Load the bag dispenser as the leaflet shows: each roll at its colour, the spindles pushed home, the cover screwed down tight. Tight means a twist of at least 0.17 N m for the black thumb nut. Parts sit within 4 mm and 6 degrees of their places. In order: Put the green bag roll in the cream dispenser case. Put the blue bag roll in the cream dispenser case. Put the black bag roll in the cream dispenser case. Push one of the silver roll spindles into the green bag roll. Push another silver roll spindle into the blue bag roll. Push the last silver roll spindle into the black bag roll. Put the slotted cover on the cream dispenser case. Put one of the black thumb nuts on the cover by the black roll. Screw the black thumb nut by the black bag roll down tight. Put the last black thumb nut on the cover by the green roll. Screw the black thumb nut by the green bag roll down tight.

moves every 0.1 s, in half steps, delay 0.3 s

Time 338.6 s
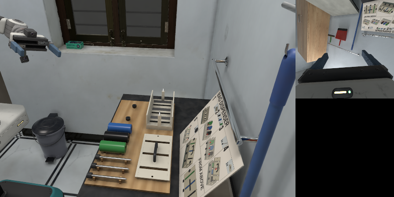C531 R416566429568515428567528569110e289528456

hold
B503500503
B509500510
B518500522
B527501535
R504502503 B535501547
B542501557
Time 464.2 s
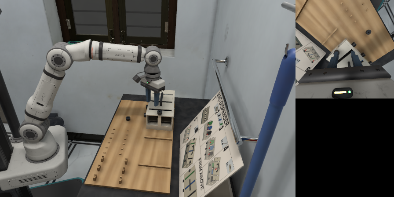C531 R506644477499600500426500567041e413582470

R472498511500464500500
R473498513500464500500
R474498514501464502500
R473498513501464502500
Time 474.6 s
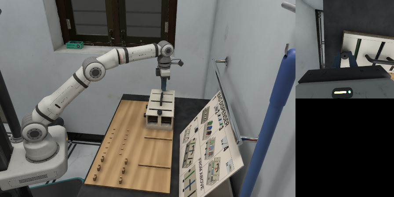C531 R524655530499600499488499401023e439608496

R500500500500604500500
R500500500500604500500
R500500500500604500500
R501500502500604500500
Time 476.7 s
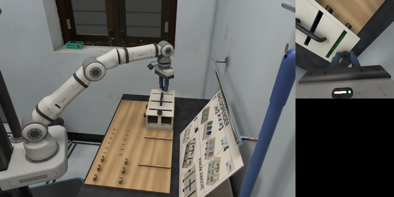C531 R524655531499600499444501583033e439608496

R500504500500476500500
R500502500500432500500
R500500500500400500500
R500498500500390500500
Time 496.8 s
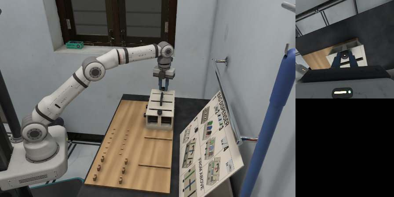C531 R524656530499600499577500436024e439608496

R503498501499612498500
R504498500500610500500
R504498498500610500500
R504498498499610498500
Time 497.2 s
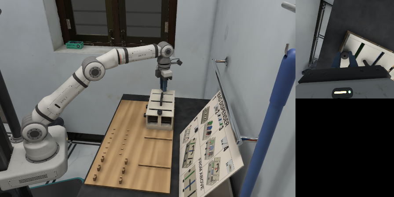C531 R524656530499600499504499400024e439608496

R504498498499612498500
R504498498499612498500
R504498498499610498500
R503498496499610498500
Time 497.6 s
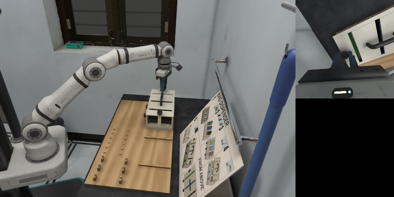C531 R524656531498600499437498423024e439608496

R501498497499612498500
R501498497499612498500
R501498497499610498500
R501498497500610500500
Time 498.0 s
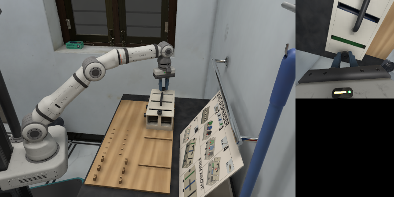C531 R524656531499600500400499506024e439608496

R501498497500604500500
R501498497500566500500
hold
hold
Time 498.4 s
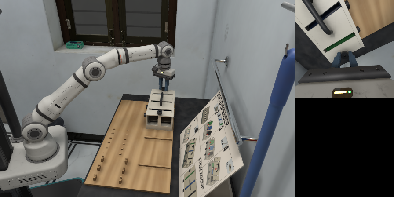C531 R524656531499600500429500570024e439608496

hold
R499498498500500500514
R499498498500500500509
hold
hold
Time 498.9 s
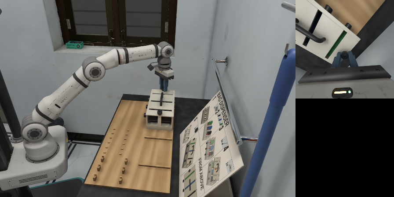C531 R524656531499600500444500583024e439608496

hold
hold
R500498500500474500500
R500498500500430500500
R500500500500400500500
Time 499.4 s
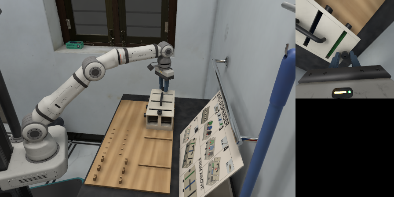C531 R524656530499600500444500583033e439608496

R500500500500390500500
R500500500500390500500
R500500500500390500500
R500500500500388500500
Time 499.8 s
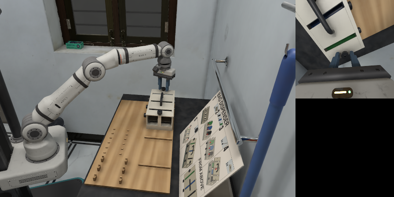C531 R525656530499600500405499532033e439608496

R498498501500388500500
R498498501500390500500
R499500498500390500500
R499500498500390500500
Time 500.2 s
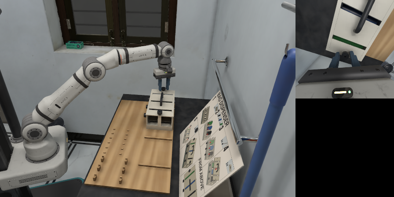C531 R525656530499600499413499451033e439608496

R500498500500390500500
R500498500500388500500
R500500500500388500500
R500500500500390500500
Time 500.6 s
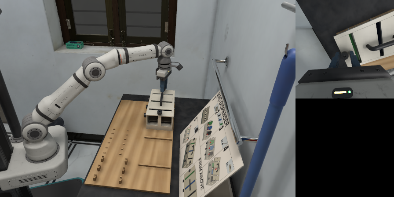C531 R524655530499600499478499402033e439608496

R500500500500390500500
R500500500500390500500
R500500500500390500500
R498500501499390498500
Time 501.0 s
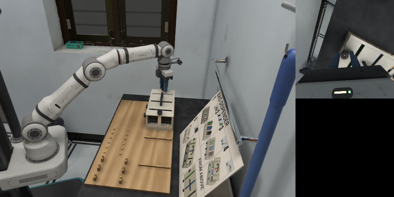C531 R525656530499600499558500418033e440608496

R498500501499388498500
R499498498500388500500
R502498499500390500500
R500500500500390500500
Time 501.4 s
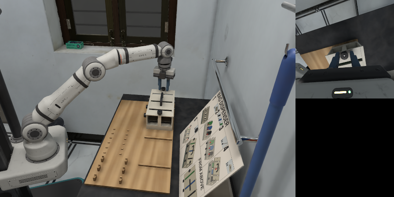C531 R524656531500600499599500488033e439608496

R498498501500390500500
R500500500500390500500
R500500500500388500500
R499500498500388500500
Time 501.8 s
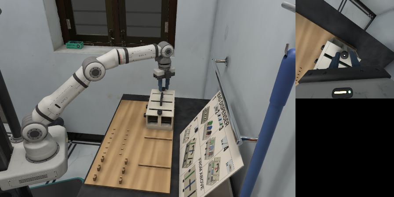C531 R524656530499600499576501565033e439608496

R499498498500390500500
R500498500500414500500
R500500500500458500500
hold
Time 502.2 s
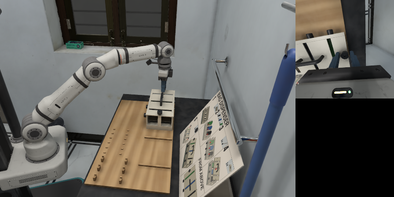C531 R524656530499600499494501600033e439608496

hold
R500498500500502500479
hold
hold
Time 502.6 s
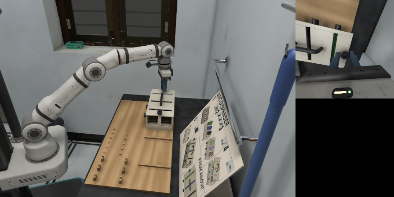C531 R524656530499600499483501599033e439608496

R498500501
hold
hold
R499500498500524500500
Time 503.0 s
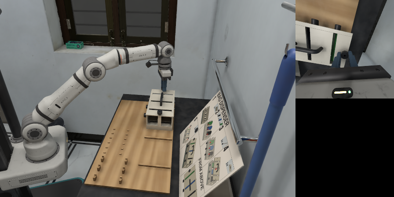C531 R525656530499600499484501599023e440608496

R499500498500566500500
R499500498500596500500
R500500500500606500500
R500500500500606500500
R500500500500606500500
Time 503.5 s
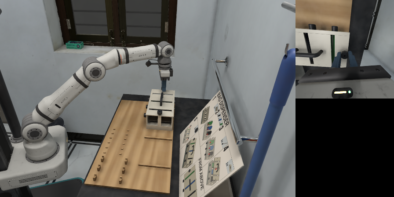C531 R525656530499600499526501597023e439608496

R500500500500606500500
R500500500500606500500
R501500502500606500500
R501500502500606500500
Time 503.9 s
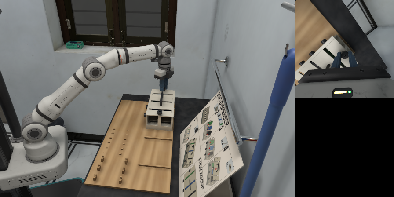C531 R524656530499600499587501548023e439608496

R501500502500606500500
R500500500500606500500
R503500501499606498500
R503500501499608498500
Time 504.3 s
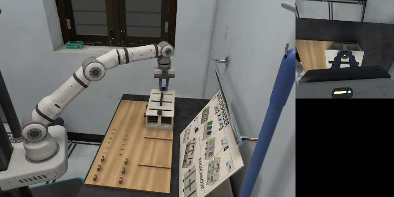C531 R524656530499600499598501481023e439608496

R503500501500608500500
R502500499500606500500
R502500499500606500500
R502500499499606498500
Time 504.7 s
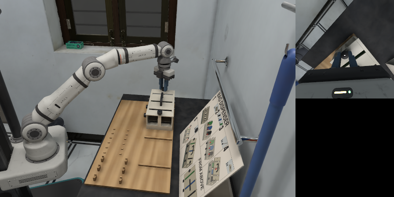C531 R524656530499600499545500411023e439608496

R502500499499606498500
R502498499500606500500
R502498499500608500500
R502498499500608500500
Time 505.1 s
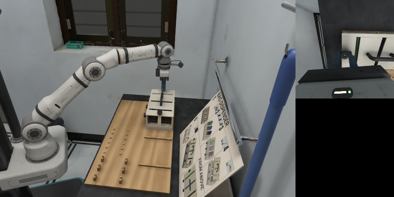C531 R524656530499600499468499405023e439608496

R502498499500606500500
R502498499500606500500
R502498499500608500500
R501498497500610500500
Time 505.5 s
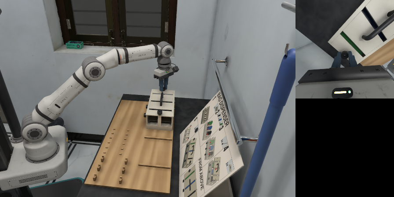C531 R524656531499600499414499448023e439608496

R502498499500610500500
R500500500500610500500
R502500499499586498500
R502500499499542498500
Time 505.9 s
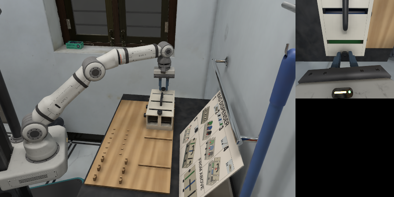C531 R524656530499600499406499535025e439608496

hold
hold
R502500499500526500500
R502500499500548500500
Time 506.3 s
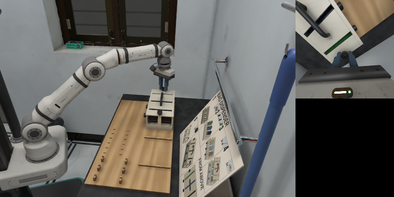C531 R524656530499600499426500567024e439608496

R502500499500536500500
R499500498500514500500
hold
hold
